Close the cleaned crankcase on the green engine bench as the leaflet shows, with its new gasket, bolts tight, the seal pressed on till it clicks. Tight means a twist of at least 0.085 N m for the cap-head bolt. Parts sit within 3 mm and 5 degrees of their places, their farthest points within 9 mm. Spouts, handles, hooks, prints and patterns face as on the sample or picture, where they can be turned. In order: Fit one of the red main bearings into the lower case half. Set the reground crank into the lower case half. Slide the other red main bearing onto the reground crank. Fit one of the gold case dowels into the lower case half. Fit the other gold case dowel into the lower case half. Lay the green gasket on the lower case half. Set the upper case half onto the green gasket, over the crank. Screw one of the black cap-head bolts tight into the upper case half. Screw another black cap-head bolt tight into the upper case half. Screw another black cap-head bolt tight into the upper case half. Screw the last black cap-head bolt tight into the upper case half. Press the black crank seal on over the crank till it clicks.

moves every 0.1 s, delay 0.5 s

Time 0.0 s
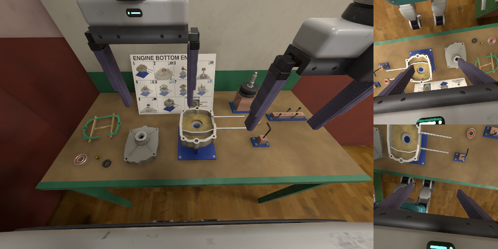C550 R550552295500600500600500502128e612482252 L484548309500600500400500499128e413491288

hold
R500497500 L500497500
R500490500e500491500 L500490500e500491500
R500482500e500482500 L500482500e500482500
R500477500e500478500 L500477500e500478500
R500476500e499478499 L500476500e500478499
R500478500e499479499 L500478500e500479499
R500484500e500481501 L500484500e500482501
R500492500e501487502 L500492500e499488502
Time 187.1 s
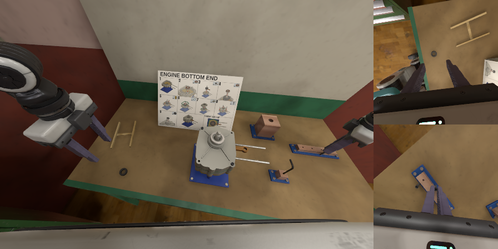C550 R656625317500600500420500440009e635535249 L431591302500600500516500599062e369522260

R450471491499465500500
R447474491499462500500
R446476491499461501500
R444477491499460502500
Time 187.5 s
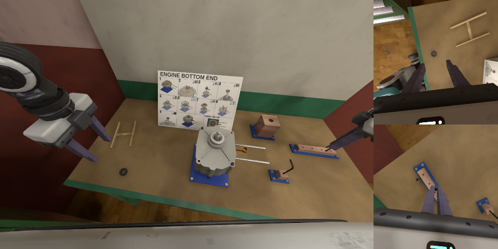C550 R652613316501600501427501432009e636533244 L431591302500600500516500599062e369522260

R443479491499460502500
R443480491499459501500
R443481491499459501500
R443482490499459501500e496488521 Le501500500
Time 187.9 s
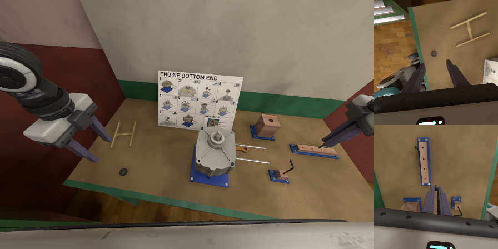C550 R633602313501600501467501406009e637533238 L431591302500600500516500599062e369522260

R442482490499459501500
R442482491499459501500
R442484491499459501500
R442485491499459501500
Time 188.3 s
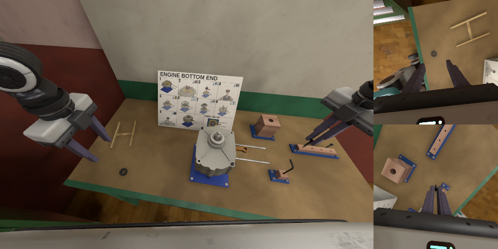C550 R605591309501600501535500406009e636532240 L431591302500600500516500599062e369522260

R441485490499458501500e479479540
R441486490499458501500e473477541
R441487491499458501500e467478542
R441488491499458501500e462481542
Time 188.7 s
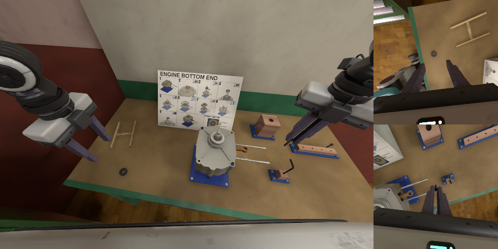C550 R580582305501600501584499445009e634526252 L431590302500600500516500599062e369521260

R440490490499458501500e457482540
R440492490499458501500
R441494491500459502500
R444499492499461502500
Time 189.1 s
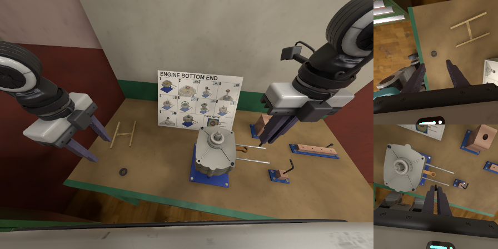C550 R554576301501600500600499507009e624516270 L431590302500600500516500599062e369521260

R455506493500468501500e458500522
R469513495500478501500e470503514
R485517498500489501500
R496517500
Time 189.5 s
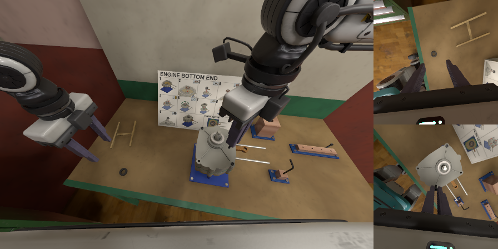C550 R528572297501600500575499567009e604509288 L431590302500600500516500599062e369521260

R500510501
R500503500
hold
hold
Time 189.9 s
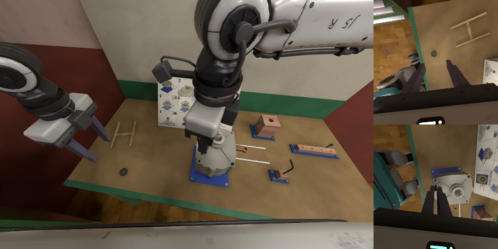C550 R510575294501600500540500592009e585509299 L431591302500600500516500599062e369521260

R500506500
R499512500
R499515500
R500516501
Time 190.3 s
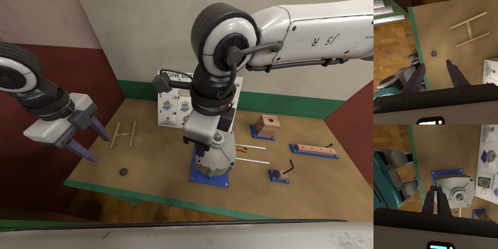C550 R510579294500600500539500592009e584511300 L431591302500600500516500599062e369521260

R500514500
R500509500
R501505500
hold
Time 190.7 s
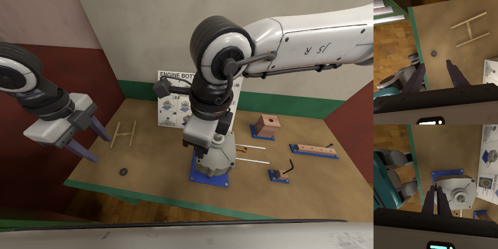C550 R509582294500600500539500592009e584513300 L431591302500600500516500599062e369521260

hold
R501501500
R502499499
hold
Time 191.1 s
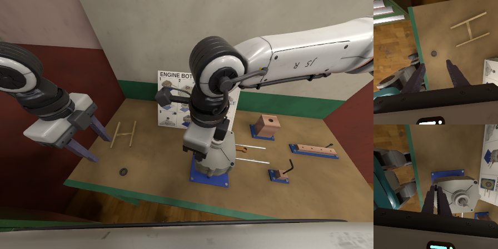C550 R509587295500600500539500592009e584515302 L431591302500600500516500599062e369521260

R500501500
R500503500
R500504500
hold
R500501500
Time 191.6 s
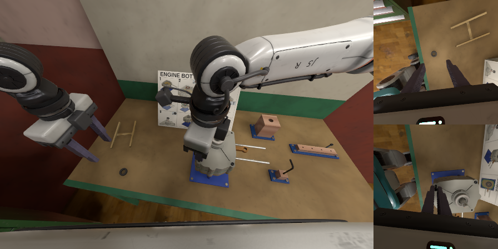C550 R510587294500600500539500592009e584515301 L431591302500600500516500599062e369521259

hold
hold
R500506500500490500500
R500513500500481500500e500507502
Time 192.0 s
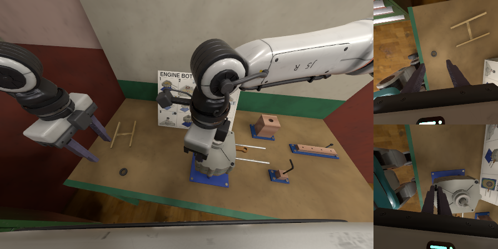C550 R510588294500600500540500592009e584516301 L431591302500600500516500599062e369521259

R500516500500479500500e500508502
R500514500500484500500
R500509500500512500500
R500503500501543500500
R500501500501557500500e500494499
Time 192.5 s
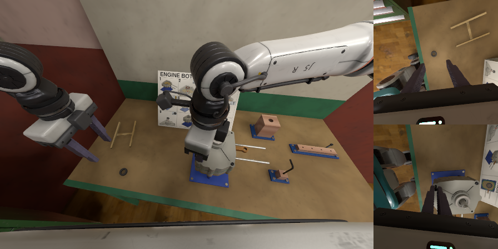C550 R510589294500600500534500594009e584517302 L431591302500600500516500599062e369521260

R500501501500559500500
R500501501500559500500e499491498
R501501501501559500500
R501501502501560499500
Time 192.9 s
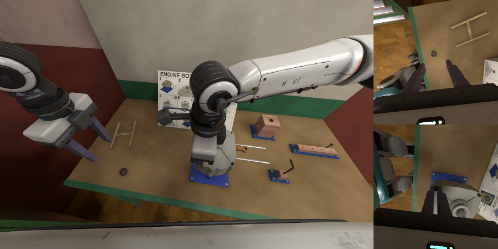C550 R510594294500600500516500599009e584520302 L431590302500600500516500599062e369521259

R501501502500560499500
R501501502500560499500e499490498
R502501502501560499500
R502501502501559499500
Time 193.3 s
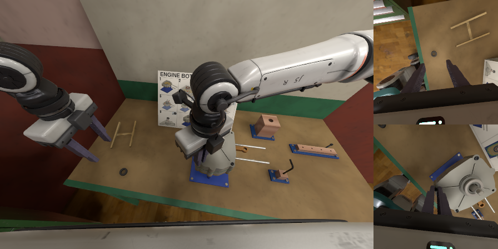C550 R510595294500600500589500545009e584517302 L431591302500600500516500599062e369521260

R503501502500559499500e498490497
R503501502500560499500
R503501501501560499500
R503501501500559498500
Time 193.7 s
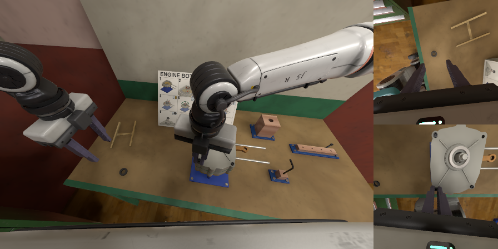C550 R509595294499600499591500458009e583513301 L431590302500600500516500599062e369521260

R504501501500559498500e496487497
R504501500500559499500e496485495
R504501500500560499500
R504501500500560498500
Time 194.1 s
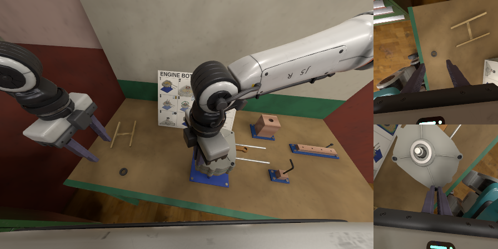C550 R509594294499600500524500403009e583509300 L431590302500600500516500599062e369521260

R503501499500559498500
R503501499500559499500e494486494
R503501499500559499500
R503501499500560499500
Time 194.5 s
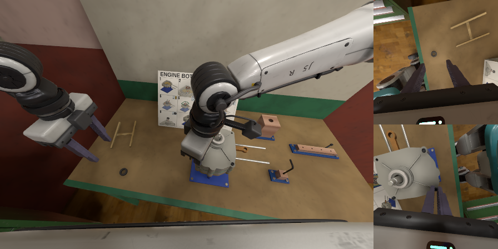C550 R509595295499600500439499420009e581505299 L431591302500600500516500599062e369521260

R502501499500560499500
R502501499499559499500e489483493
R502501499499555499510
R501500500500534499507
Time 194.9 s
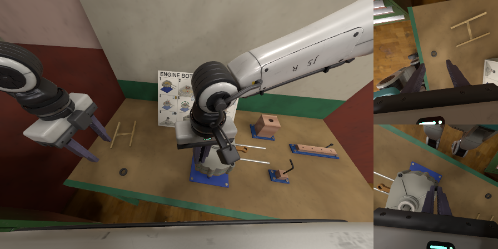C550 R509595295499600500400499498009e580499296 L431590302500600500516500599062e369521259

R501499500500512499500
hold
hold
hold
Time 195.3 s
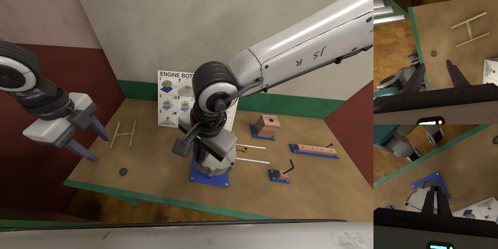C550 R509595295499600500436499577009e577492293 L431590302500600500516500599062e369521260

hold
hold
R499499500500476500500
R498498500499451500500
